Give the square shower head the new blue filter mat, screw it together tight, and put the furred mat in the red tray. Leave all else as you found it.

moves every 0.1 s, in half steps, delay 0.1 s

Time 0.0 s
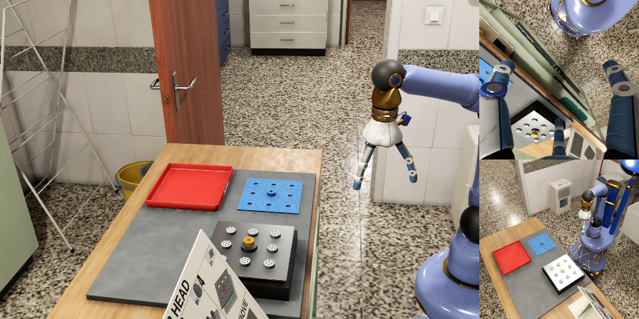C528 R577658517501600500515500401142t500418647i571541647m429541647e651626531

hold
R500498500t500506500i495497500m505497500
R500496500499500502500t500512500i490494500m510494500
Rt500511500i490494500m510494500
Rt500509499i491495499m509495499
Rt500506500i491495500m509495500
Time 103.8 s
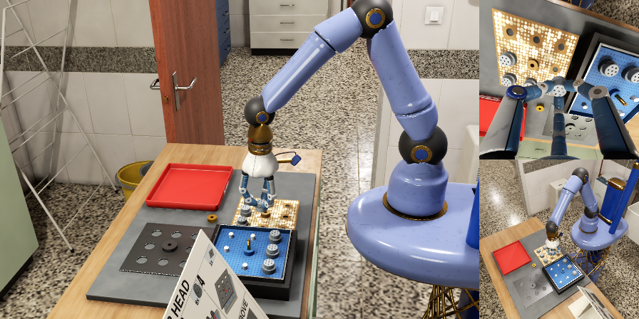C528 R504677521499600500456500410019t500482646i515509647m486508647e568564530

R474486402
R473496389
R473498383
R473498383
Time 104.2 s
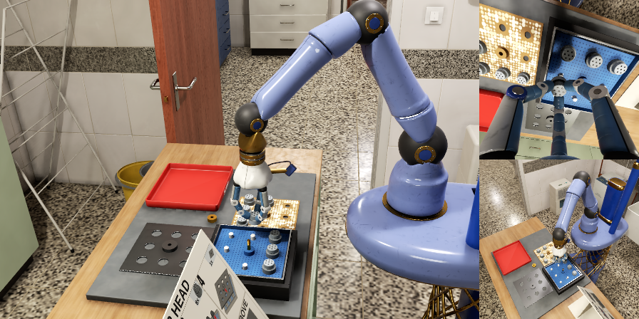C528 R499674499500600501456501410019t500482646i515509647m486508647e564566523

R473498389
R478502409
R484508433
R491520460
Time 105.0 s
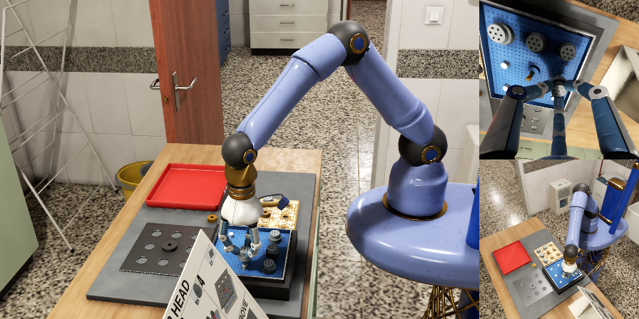C528 R493679474500600501456501410019t500482646i515509647m486508647e552574512

hold
hold
R501500502
hold
hold
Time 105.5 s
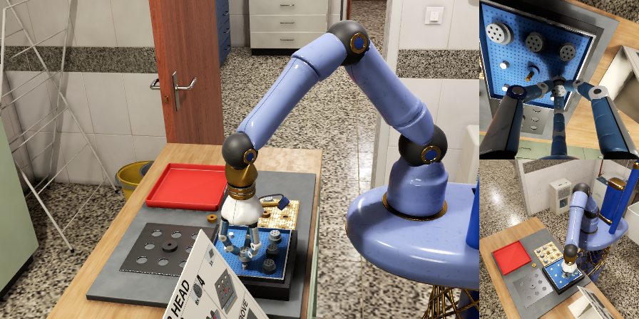C528 R493679474500600500456500410019t500482646i515509647m486508647e552574513

R500512500
R500524500
R500528500
R500524500
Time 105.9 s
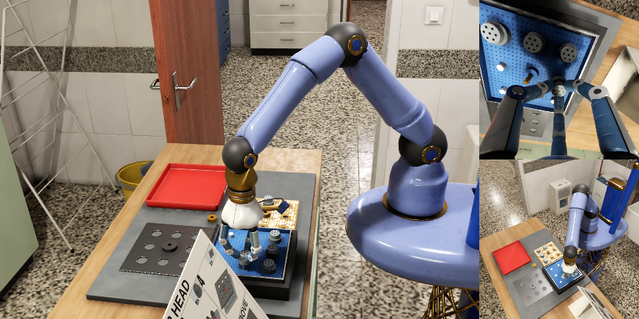C528 R493682474500600500456500410019t500482646i515509647m486508647e551575512

R500520500
R500518500
R500512500
hold
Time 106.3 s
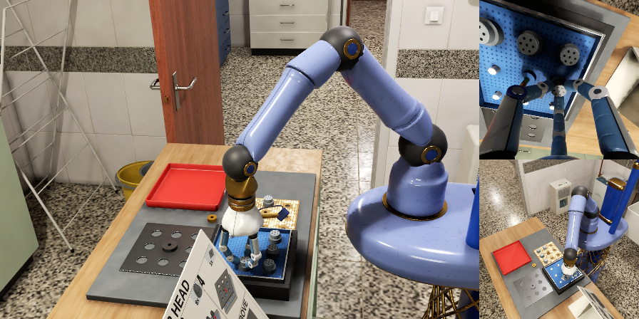C528 R493686474500600500456500410019t500482646i515509647m486508647e548576512

hold
Rt500506498i491495496m508496496
R500498500t500502499i497498499m503498499
Rt500499500i501500500m499500500
R500494500t500499500i501501500m499501500
R501476502t500498500i502501500m498501500
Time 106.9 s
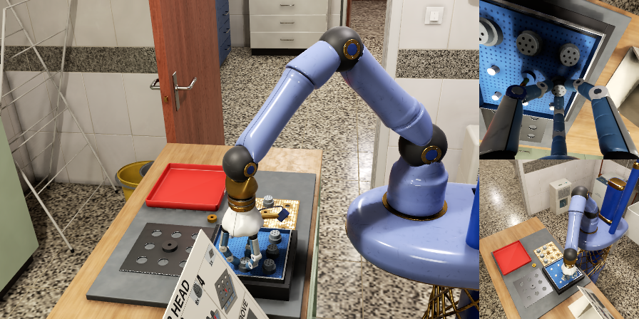C528 R493686474500600500456500410021t500481647i516509647m484509647e548577512

R502458504t500498500i502501500
R505454522t500494500i505503500m494503500
R510462543t500493500i507504500m492505500
R515480570
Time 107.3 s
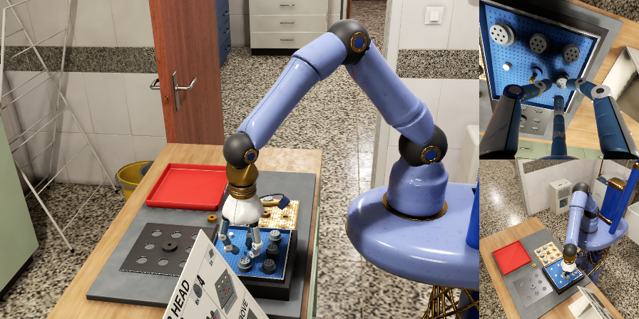C528 R494679477500600500456500410029t500477647i520511647m481510647e552573513

R520496590
R523504608
R528506623
R530506629
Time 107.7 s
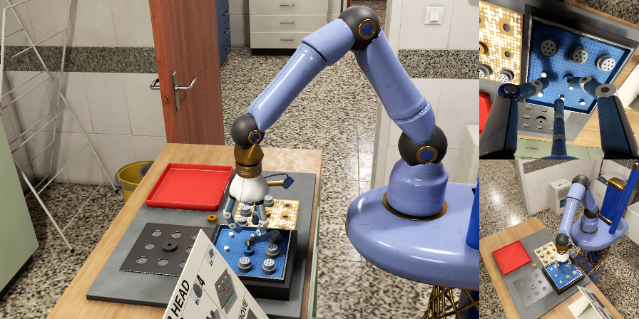C528 R498678497500600499456499410040t500472647i524514647m475514647e559568521

R530506629
R530506629
R530506629
R529506625
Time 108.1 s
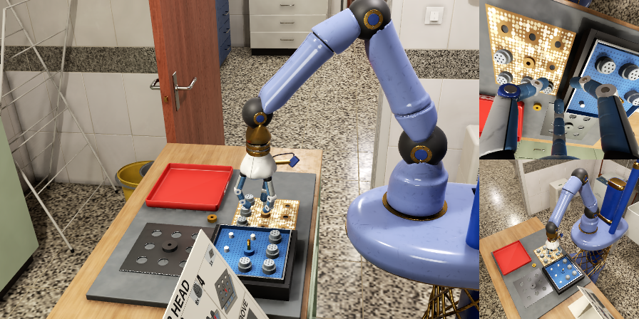C528 R505679524500600499456499410040t500472647i524514647m475514647e567565530

R526508618
R524520603
R521536587
R513548553
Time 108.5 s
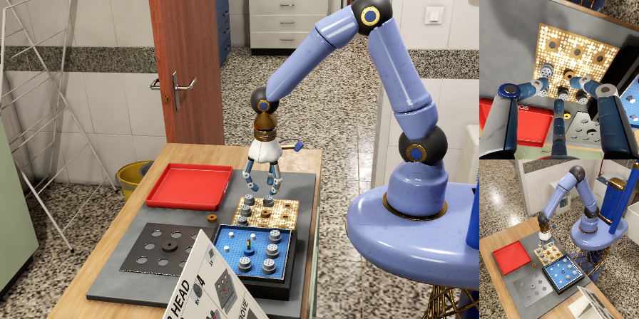C528 R510682547500600499456499410040t500472647i524514647m475514647e570565538

R505548522
R501532502
R499512498503500501500
R500500500
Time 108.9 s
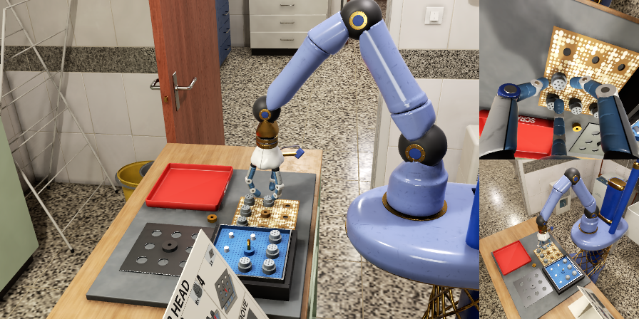C528 R511691552500600499456499410040t500472647i524514647m475514647e566568543

hold
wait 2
R500510500t500505500i495497499m505497499
R500520500
R500522500t500505500i495497500m505497500
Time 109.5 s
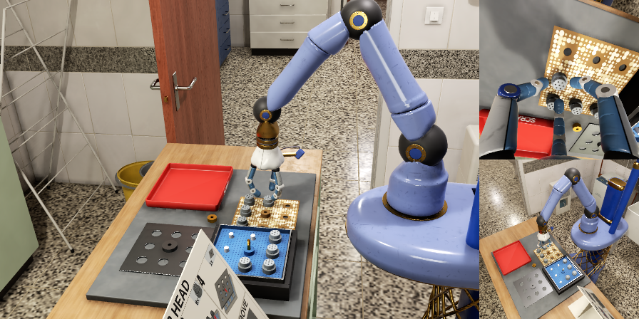C528 R511691552500600500456500410039t500473647i524514647m476514647e565569543

R500518500t500505500i496498500m504498500
R500510500t500505500i496498500m504498500
Rt500505500i495497500m505497500
R500500500t500505500
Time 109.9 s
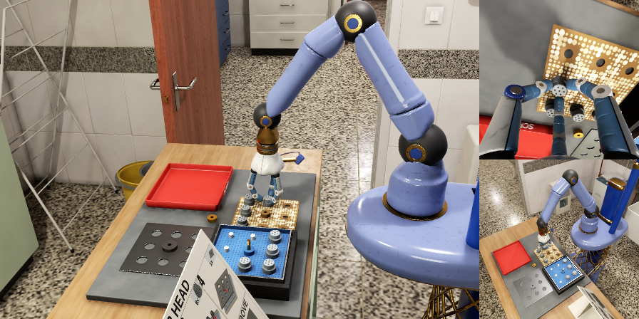C528 R511695552500600500456500410025t500480647i518510647m482511647e563570544

Rt500505500i495497500m504498500
Rt500502499i497498498m503498498
Rt500505497i492496496m507496496
Rt500508495i488493493m511494493
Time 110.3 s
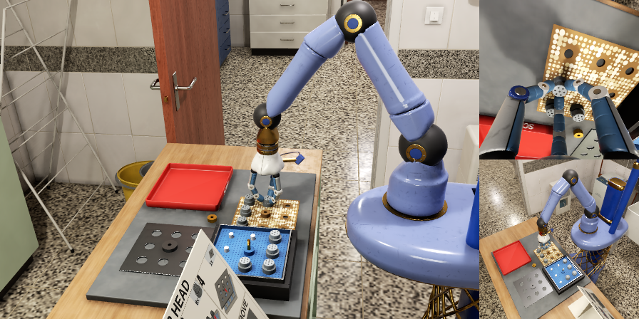C528 R511695552500600500456500410020t500483647i516509647m484509647e563570544

R500496500
R500478500m510494495
R500454500
R499432494
